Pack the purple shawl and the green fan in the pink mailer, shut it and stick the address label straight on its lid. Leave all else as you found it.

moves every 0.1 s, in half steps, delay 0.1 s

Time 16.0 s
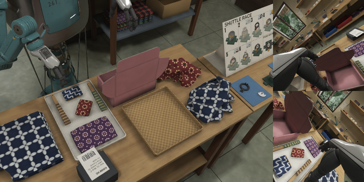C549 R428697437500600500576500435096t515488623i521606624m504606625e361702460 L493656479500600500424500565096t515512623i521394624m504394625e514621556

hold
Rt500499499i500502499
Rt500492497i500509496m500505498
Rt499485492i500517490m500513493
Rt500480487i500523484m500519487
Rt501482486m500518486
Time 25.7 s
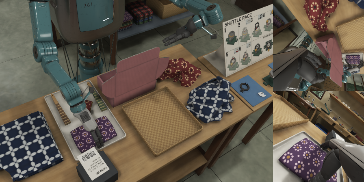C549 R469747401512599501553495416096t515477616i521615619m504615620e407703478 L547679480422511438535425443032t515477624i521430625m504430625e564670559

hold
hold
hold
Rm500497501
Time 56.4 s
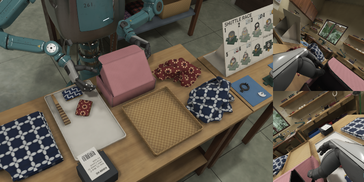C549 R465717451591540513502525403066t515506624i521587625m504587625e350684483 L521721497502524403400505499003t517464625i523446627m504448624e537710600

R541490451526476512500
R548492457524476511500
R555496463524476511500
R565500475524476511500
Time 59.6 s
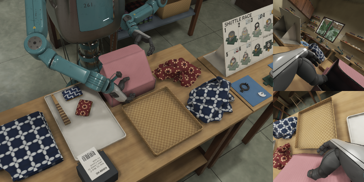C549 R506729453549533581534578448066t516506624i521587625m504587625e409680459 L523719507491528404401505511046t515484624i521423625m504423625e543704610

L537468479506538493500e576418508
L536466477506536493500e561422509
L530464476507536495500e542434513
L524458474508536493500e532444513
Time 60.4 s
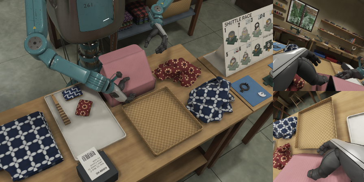C549 R506729453549533581534578448067t516506624i521587625m504587625e409680459 L530703497447541426421509561048t515485625i521422625m504422625e566676613

L444466453517528487500
L421480450517526485500
L406492451518522483500e506508387
L397500458516518481500e493514378
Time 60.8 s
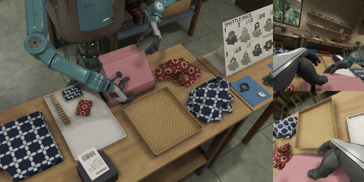C549 R506729453549533581533578448066t515506624i521587625m504587625e410680460 L516697487438555443436508577048t515485625i521422625m504422625e571671597

L397504464514514481500e479516377
L406508472514510483500e470516389
L421514479510508484500e466518409
L447522491495504483500e471530453
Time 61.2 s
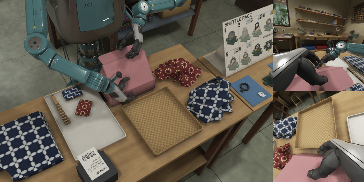C549 R506729453549533581533578448066t515506624i521587625m504587625e410680459 L496699481442568456445507583048t515485625i521422625m504422625e567675572

L473528500479500483500e477542495
R500500502498500498500 L490526508469500481500
R500500502497500497500 L496522507467500481500
Rt497502500 L497522503468500479500
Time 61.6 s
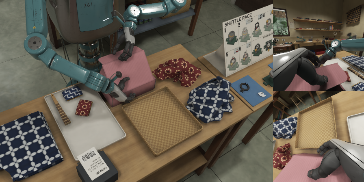C549 R506729454549533581534578447066t515506624i521587625m504587625e409680460 L490704481451568446448527581048t516485625i521422625m504422625e562682567

R498502502497500497500 L500522502467500481500
L500524500476500487500t499499499
R497502503497500497500 L503526497488500491500e491516512
L506526491e495508505
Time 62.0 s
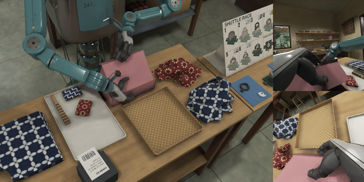C549 R506729454550534580535576446065t515507624i521587625m504587625e408680460 L490708480458562433453548574049t516485624i521422625m504422625e558691573

R497502503498500500500 L509526488e495506503
R500502502498500500500t497500500 L511524488502500502500e498504500
L511520486503498503500t497498500e501498494
Rt498499500 L512518482509498506500e502494490
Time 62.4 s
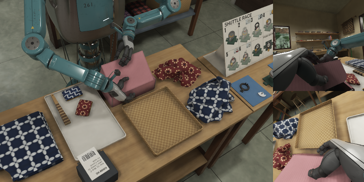C549 R506729454550535579535575444065t514508625i521587625m504588625e407681459 L492713478458562433453548574049t517486624i521422625m504422625e557692574

L513516478511500506500t496498500
L512518480513500507500
Rt500499500 L510516484513500507500t495497500
Rt501499500 L506518493
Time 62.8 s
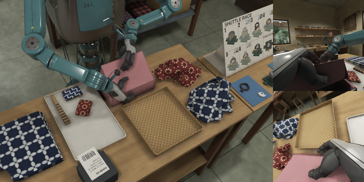C549 R506729454550535579536575444065t513507625i521587625m504588625e407681459 L494716475455565439451539578050t517486624i521422625m504422625e558690572

Rt502499500 L500522500498498500500t495496500
L496526507495498497500
L496530509495500495500t496495500
R500500500 L495532513493500494500t500495500i500502500
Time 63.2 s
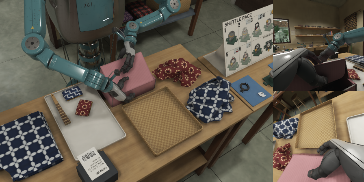C549 R506729454550535579536575444066t515506625i521587625m504588625e407681459 L493720476456565438451540577051t514487624i521422625m505420625e557692573

L493532513493500496500t501491499i500505500m499505499
Rm500499500 L496524509m499506499e492510507
Lt501492499i500502500m499507499e500500498
Rm500498500
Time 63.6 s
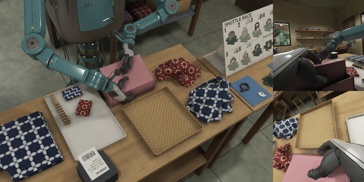C549 R506729454550535579536575444067t515506625i521587625m504588625e407681459 L492724478457562435452546575050t514486624i521426625m505416625e554696576

L500506500504500501500
hold
hold
R503500497t500502500i500497500m500499500 L499502504514500509500
R504498493t500507500i500491500m499500500 L496500507525500516500t501496500i500498500m499506500
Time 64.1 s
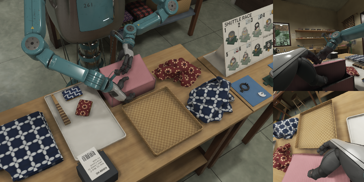C549 R506729454550535579536575444066t515506625i521587625m504588625e407681459 L492724478457563435452545575051t514486624i521426625m505415625e554696576

R506498491t500511500i500487500m500501500 L496502509531500519500t501502500i500493500m499503499
R506496489t500511500i500488500 L496504509531500519500t501505500i500490500m499501499
R509484488t500510500i500488500 L496506507529500518500t501505500i500491500
R509470486t500510500i500490500 L497508505529500518500m498504499e512472480
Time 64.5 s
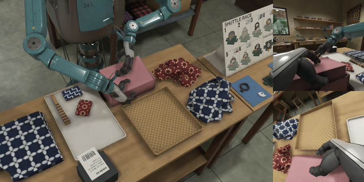C549 R507728452550535579536575445049t515517625i521574625m504588625e408680459 L491724480449569448448523582060t515489624i521418625m505411625e557692573

R506466483t500510500i500495500 L498510502529500518500t500502500m498506500e513470476
R501466476496500499500t500502500i499500500m500499500 L500512500529500518500m498506500
R489472467484498501500t501506498i500494499m500494500 L500512500525500516500m498506500
R477474456467498501500t500501500i500498500m500498500 L500512500520500512500m499505500
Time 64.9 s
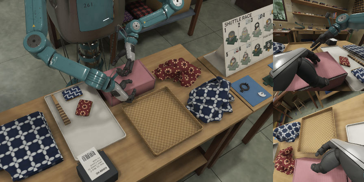C549 R508721448550537579536574443038t515525625i521568625m504588625e410677458 L491726481440570462446499584063t515492624i522415625m504414625e560686569

R463478445454498503500t500503500m500494500 L500512500516500510500
R454482437451498502500m500490500 L500510500513500507500
R451486434449496501500m500488500 L498512502m498503501
R451490434446496503500m500488500 L498510502505500503500
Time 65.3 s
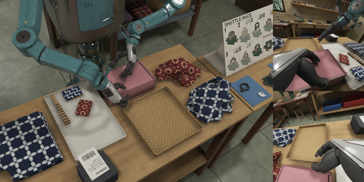C549 R499718435548561563536551422029t515528624i521565625m504579626e402671455 L491727480436570468446489584062t515492624i522415625m505416624e561683566

R451492434446496503500t500502500i500499500m500494500e452476494 L497492503m497502501
R451496434448496503500t501514496i500491498m500498499e454480496 L501472506m497502501
R451496434449498501500t499500500i500500501m500498500e455488501 L519460514m498501500
R452498439449498501500t500501500i499500500 L544460526m501498500
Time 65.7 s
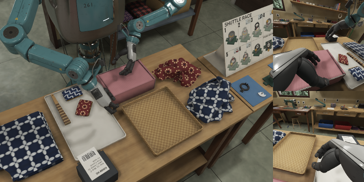C549 R489717420545582535538518409017t516534623i521561625m504570625e391666453 L491723481435570470446487583061t515492624i522415625m503418625e562682566

R452500439448496503500t499493502i500505501m500495501 L567464541m502497500e542446562
R450504436448496503500m500496500 L581468552
R450504436446498503500 L588474556500502498500
R450506436446498503500 L590482558503502497500
